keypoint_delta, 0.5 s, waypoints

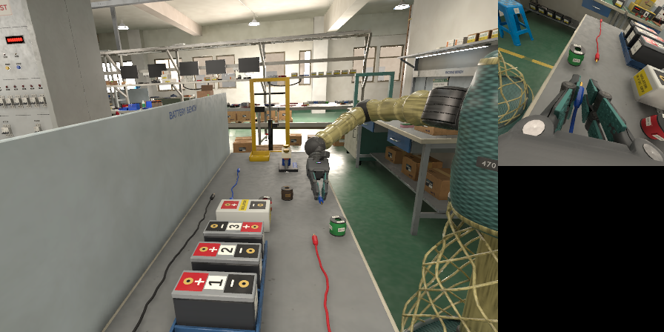R 240 391 911, -9 52 -85, -100 -4 8, 15. Base. Camera 460, -1 29 96, 100 4 0

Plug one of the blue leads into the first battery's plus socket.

R493406396477548541507541533 B500500500
